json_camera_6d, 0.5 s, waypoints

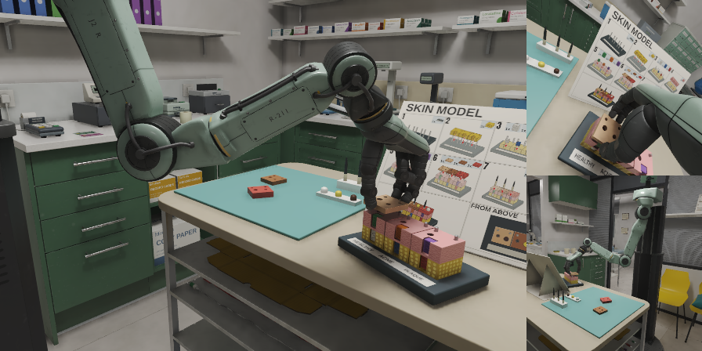R 232 39 738, 1 96 28, 89 -13 44, 52, tips 20 16 149, 31 87 150, 8 87 150, -13 50 71. Base. Camera 347, 1 -96 -27
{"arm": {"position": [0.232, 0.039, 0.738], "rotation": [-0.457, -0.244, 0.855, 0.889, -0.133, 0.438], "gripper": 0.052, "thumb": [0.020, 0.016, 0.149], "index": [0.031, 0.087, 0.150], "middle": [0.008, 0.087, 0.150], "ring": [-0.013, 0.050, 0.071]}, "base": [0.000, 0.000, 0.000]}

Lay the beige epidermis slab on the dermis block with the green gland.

{"arm": {"position": [0.234, 0.047, 0.741], "rotation": [-0.457, -0.226, 0.860, 0.889, -0.128, 0.439], "gripper": 0.037, "thumb": [0.020, 0.024, 0.148], "index": [0.031, 0.084, 0.149], "middle": [0.008, 0.084, 0.149], "ring": [-0.013, 0.050, 0.071]}, "base": [0.000, 0.000, 0.000]}
